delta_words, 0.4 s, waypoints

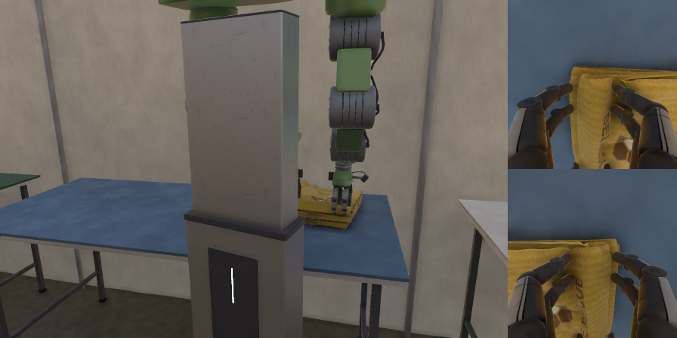R 320 480 1281, 0 100 0, -41 0 -91, 57, tips 18 -36 147, 18 36 147, -18 37 147, -18 -36 147. L 134 479 1361, 0 100 0, 41 0 91, 57, tips 18 37 147, 18 -36 146, -18 -37 147, -18 37 147. Base. Camera 548, -1 24 97, 100 2 0

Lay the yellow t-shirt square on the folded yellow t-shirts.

R left 1 near 2 open 1t500500500i500499500m500501500r500500500 L left 1 near 3 close 17t500493499i500510499m500509499r500491499
